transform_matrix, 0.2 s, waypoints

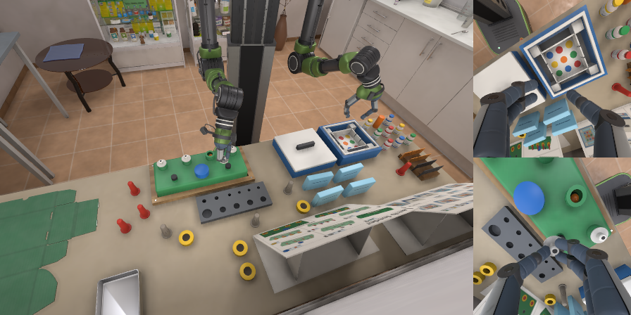R 543 -183 155, 1 0 -100, -94 35 -1, 5, tips 0 -10 146, 12 13 147, -12 12 147. L 397 390 217, 0 0 -100, 37 93 0, 44, tips 0 31 145, 12 -30 147, -12 -30 147. Base. Camera 1077 -209 814, -62 9 -78, 9 99 4
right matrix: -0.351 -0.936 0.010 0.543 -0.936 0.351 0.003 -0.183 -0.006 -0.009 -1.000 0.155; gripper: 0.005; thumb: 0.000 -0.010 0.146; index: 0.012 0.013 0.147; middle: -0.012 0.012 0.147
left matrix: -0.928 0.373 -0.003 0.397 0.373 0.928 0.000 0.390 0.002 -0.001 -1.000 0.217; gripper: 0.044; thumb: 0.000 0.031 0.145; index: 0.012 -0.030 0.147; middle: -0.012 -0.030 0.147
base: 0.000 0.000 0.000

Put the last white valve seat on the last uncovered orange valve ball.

right matrix: -0.351 -0.936 0.001 0.493 -0.936 0.351 -0.001 -0.219 0.000 -0.002 -1.000 0.181; gripper: 0.000; thumb: 0.000 -0.004 0.143; index: 0.012 0.007 0.145; middle: -0.012 0.006 0.145
left matrix: -0.928 0.373 -0.003 0.396 0.373 0.928 0.001 0.390 0.003 -0.001 -1.000 0.217; index: 0.012 -0.031 0.147; middle: -0.012 -0.031 0.147
